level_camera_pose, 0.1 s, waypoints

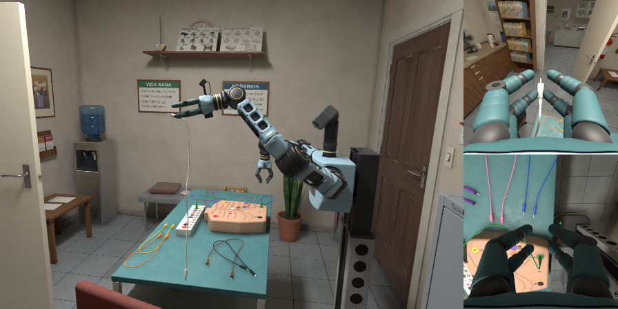R 209 496 1750, 1 100 8, 99 0 -15, 23, tips 18 -20 131, 19 20 131, -19 20 131, -19 -19 131. L -195 55 1086, -97 23 -10, -10 0 99, 17, tips 19 17 131, 19 -17 131, -19 -11 130, -19 10 130. Base. Camera 693, 0 19 98, 100 -2 0
R552624687501600508599500485023t500500500i500500500m500500500r500500500 L451514522403523490490500599017t500500500i500500500m500500500r500500500 B500500500

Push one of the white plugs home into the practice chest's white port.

R552624688501600508599501484023 L451514522403523490490499599017m500516492r500485492
